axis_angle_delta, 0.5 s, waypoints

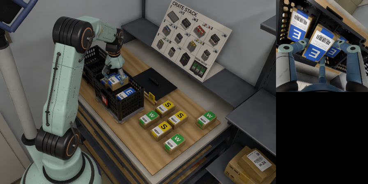R 407 257 203, -1 0 -100, -1 100 0, 64, tips 0 -47 147, 31 20 146, -31 19 146. Base. Camera -100 -584 1091, 43 55 -71, 79 -61 0

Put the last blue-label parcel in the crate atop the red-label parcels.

position: -0.1 0.2 -4.0; rotation: -0.64 -0.10 0.76 1.7; gripper: 4.9; thumb: 0.0 1.8 -0.3; index: -0.3 -1.3 -0.2; middle: 0.0 -1.0 -0.1
base: 0.0 0.0 0.0
